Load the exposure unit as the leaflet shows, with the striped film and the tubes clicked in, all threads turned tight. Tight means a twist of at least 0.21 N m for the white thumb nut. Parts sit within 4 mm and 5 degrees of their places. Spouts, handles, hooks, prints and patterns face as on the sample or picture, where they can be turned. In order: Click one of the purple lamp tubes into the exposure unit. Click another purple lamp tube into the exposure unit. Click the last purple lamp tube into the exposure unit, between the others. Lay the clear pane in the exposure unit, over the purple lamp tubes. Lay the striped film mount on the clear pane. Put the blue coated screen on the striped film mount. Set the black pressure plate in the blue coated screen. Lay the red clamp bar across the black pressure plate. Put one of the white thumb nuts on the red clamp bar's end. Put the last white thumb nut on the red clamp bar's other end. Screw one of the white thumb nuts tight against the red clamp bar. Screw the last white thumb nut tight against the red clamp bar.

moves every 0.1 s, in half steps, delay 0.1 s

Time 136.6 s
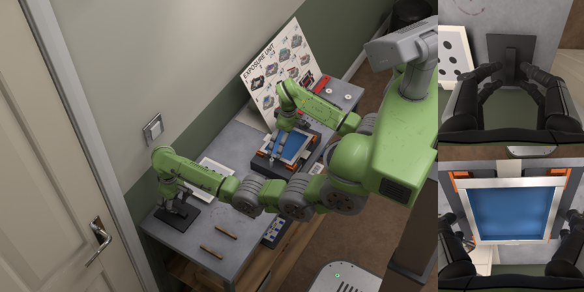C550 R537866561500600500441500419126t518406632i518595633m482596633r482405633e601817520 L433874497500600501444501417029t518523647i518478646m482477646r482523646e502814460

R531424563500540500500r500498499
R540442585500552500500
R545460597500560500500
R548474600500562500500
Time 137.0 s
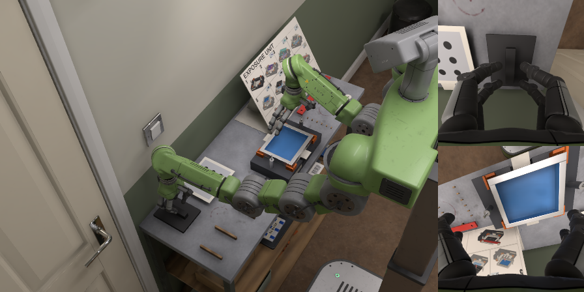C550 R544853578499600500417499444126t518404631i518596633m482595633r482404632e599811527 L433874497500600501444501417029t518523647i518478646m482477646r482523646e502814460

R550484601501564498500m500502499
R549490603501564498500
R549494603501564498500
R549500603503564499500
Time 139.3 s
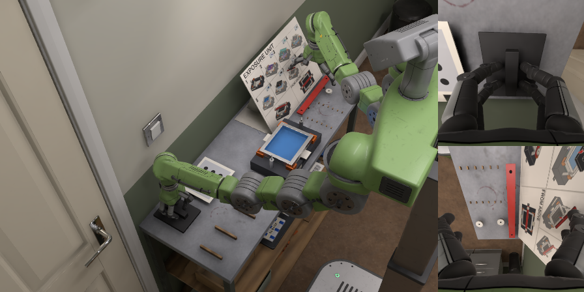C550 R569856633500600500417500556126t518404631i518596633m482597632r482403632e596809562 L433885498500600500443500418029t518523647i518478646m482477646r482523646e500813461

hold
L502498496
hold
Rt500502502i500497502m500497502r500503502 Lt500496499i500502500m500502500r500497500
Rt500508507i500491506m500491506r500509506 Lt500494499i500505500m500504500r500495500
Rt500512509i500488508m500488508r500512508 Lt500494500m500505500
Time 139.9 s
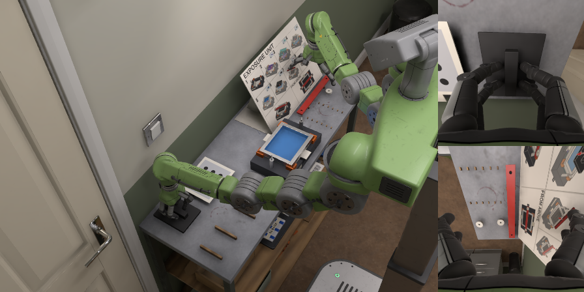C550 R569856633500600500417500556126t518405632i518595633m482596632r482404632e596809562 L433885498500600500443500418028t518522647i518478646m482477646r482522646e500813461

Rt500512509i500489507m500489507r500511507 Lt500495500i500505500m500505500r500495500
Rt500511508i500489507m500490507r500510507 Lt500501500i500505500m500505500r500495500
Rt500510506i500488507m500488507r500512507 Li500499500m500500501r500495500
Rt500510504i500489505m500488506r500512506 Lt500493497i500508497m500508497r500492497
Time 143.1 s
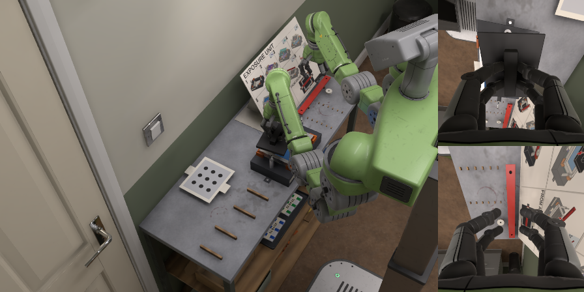C550 R569856633500600500417500556031t518476647i518523647m482523647r482477647e596809562 L530853556500600500413500550016t518515646i518483646m482483646r482515646e548814484

L528536512502512501500
L512528504502506501500
L503518499
L501510498
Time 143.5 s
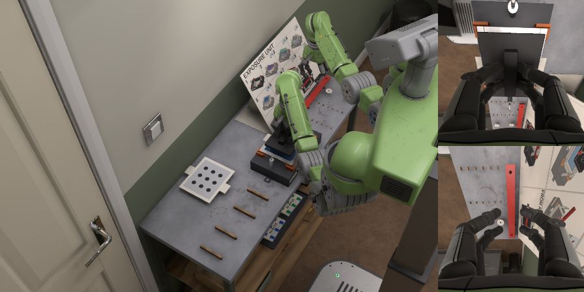C550 R569856633500600500417500556031t518476647i518523647m482523647r482477647e596809562 L536860559499600499418500557016t518515646i518483646m482483646r482515646e550816485

L500506496
L502502496
hold
hold
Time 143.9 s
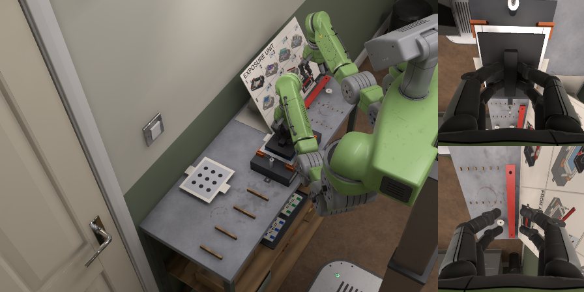C550 R569856633500600500417500556031t518476647i518523647m482523647r482477647e596809562 L536862559500600500418500557016t518515646i518483646m482483646r482515646e550817485

hold
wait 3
L497498496
hold
L500496496
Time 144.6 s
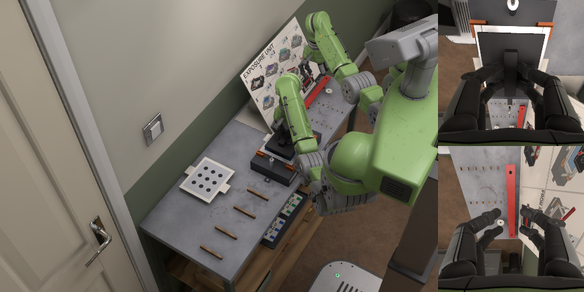C550 R569856633500600500417500556031t518476647i518523647m482523647r482477647e596809562 L535863559500600500417500556016t518515646i518483646m482483646r482515646e550818485

L502496496
hold
Lt500473485i500538477m500537479r500465479
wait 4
L504502502
L506508505
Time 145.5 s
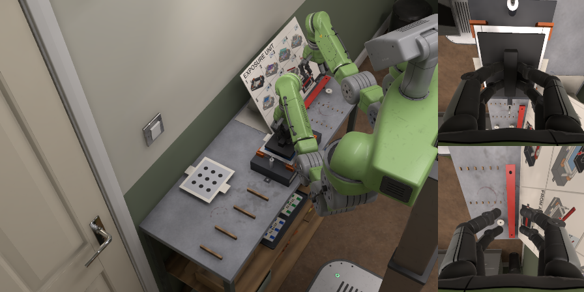C550 R569856633500600500417500556031t518476647i518523647m482523647r482477647e596809562 L536863559500600500417500556015t518515646i518483646m482483646r482515646e550817485

L506510505
L503510499
L500510496
L500510496
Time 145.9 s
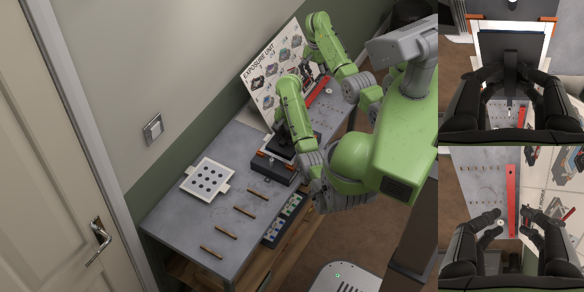C550 R569856633500600500417500556031t518476647i518523647m482523647r482477647e596809562 L536866560500600499417500556015t519515646i518483646m482483646r482515646e550818485

L501512498503500499500
L502516496
L500518496
L499514497
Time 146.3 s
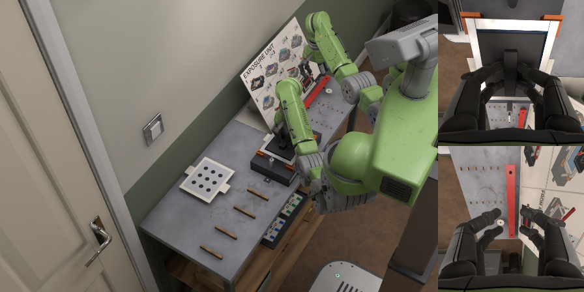C550 R569856633500600500417500556031t518476647i518523647m482523647r482477647e596809562 L536869560500600500417500556015t518515646i518483646m482483646r482515646e550820485

L499508497
L502502496
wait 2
Lt500479490i500530485m500529486r500472486
Lt500493497i500511496m500511496r500490496
Lt500501500i500499500m500499500r500501500
Lt500501500m500499500r500501500
Lt500501500i500499500m500499500r500501500
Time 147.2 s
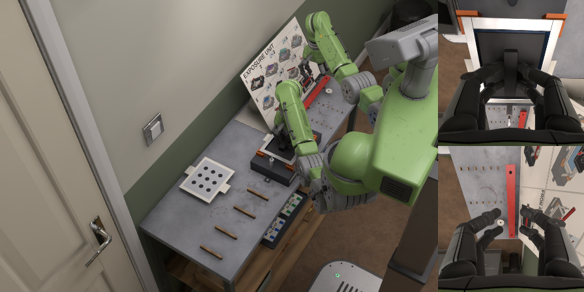C550 R569856633500600500417500556031t518476647i518523647m482523647r482477647e596809562 L536871560500600500417500556019t519517646i518482646m482482646r482517646e550820485

Lt500502500i500498500m500498500r500501500
Lt500504500i500496500m500496500r500503500
Lr500504500
Li500498500m500498500
Lt500501500r500503500
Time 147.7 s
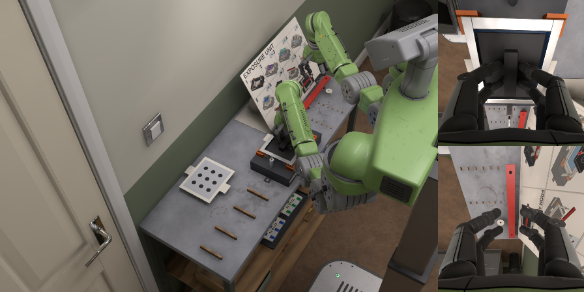C550 R569856633500600500417500556031t518476647i518523647m482523647r482477647e596809562 L536871560500600500417500556027t519521646i518478646m482478647r482520647e550820485

Lt500501500
L498488495t500502500
L496476491500498500500m500499500
L486460475500490500500i500499500
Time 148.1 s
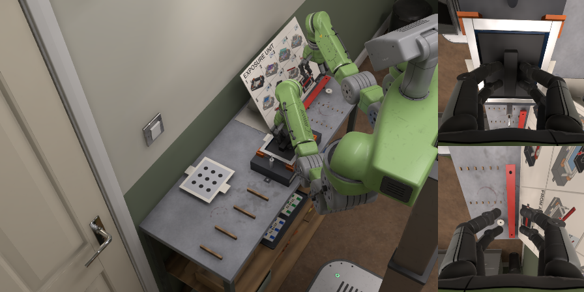C550 R569856633500600500417500556031t518476647i518523647m482523647r482477647e596809562 L536869560500600501417500556029t519522646i518478646m482478647r482522647e550820484

L474448458500482500500
L459448435500472500500
L447454419498464499500
L440464409498458499500
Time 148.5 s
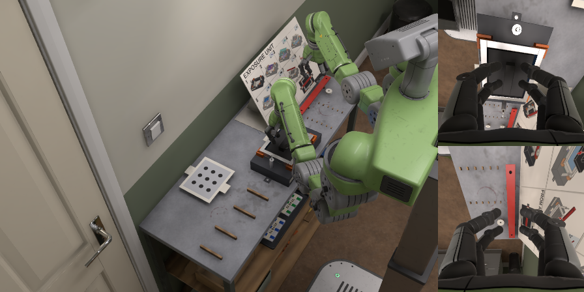C550 R569856633500600500417500556031t518476647i518523647m482523647r482477647e596809562 L529860550500600501410500543030t519523646i518477646m482477647r482523647e548820479

L438472406498456499500
L437480403498456499500
L436484405497456501500
R502508496 L437490403497456501500
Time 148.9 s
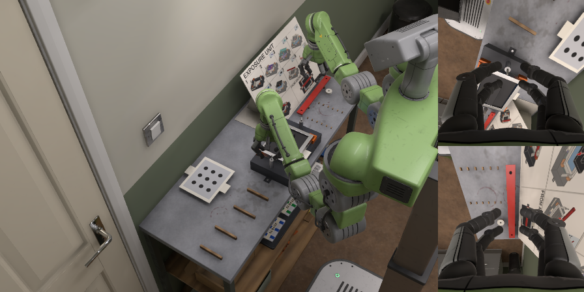C550 R569856633500600500417500556031t518476647i518523647m482523647r482477647e596809562 L515854529500600501400500509030t519523646i518477646m482477647r482523647e544820463

R502520496 L437492403498456499500
R501540498 L437496403498456499500
R503558499 L438500406497456501500
R501572498 L444504416497460501500
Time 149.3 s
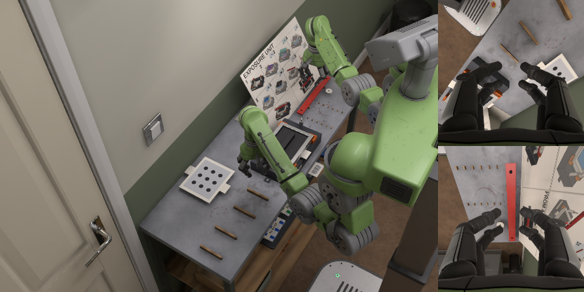C550 R569862633500600500417500556031t518476647i518523647m482523647r482477647e596812562 L503853512500600501402501481030t519523646i518477646m482477647r482523647e544819453

R501574498 L453506429498468499500
R501574498 L466508447498476499500
R502572496 L479508462497484501500
R502556496 L487506478499490502500
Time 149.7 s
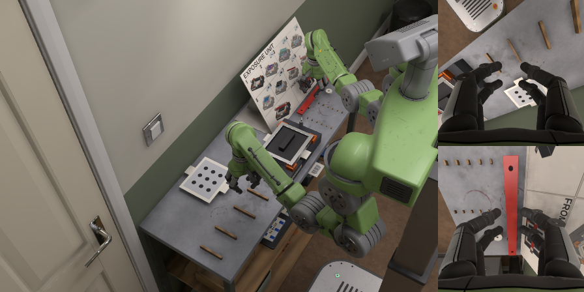C550 R569881633500600499417501556031t518476647i518523647m482523647r482477647e597819561 L494854498501600501409501460031t519523646i518477646m482477647r482523647e543820446

R501540498 L492506485
R501528498 L496504491500498500500
R500520496 L498504495
R500510496
